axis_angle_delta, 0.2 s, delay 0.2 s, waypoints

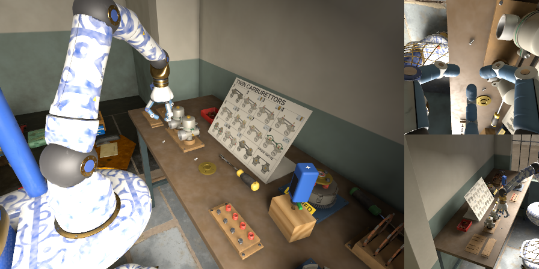R 404 322 976, 0 0 -100, 91 -42 0, 33, tips 0 -29 133, 19 11 133, -19 11 133. Base. Camera 118 -483 1410, 44 73 -52, 86 -50 2

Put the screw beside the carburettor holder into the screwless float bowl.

position: -1.0 1.2 -2.5; rotation: 0.00 0.00 -1.00 28.8; gripper: 2.6; thumb: 0.0 0.8 -0.1; index: -0.1 -0.1 0.0; middle: 0.1 0.0 0.0
base: 0.0 0.0 0.0
